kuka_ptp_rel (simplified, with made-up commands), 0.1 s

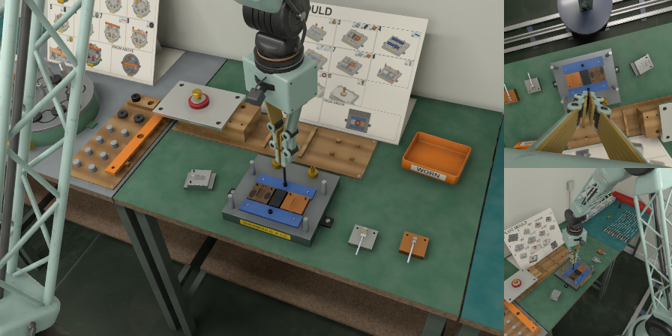R joints 11 27 121 0 33 10, 642 -120 913, 0 0 -100, 36 93 0, 3. Torso joints 34. Base. Camera -55 -458 1672, 60 36 -72, 44 -90 -9

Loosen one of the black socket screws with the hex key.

PTP_REL {A1 0.02, A2 -0.07, A3 0.10, A4 -0.04, A5 -0.07, A6 8.92}
GRIP(0.0)
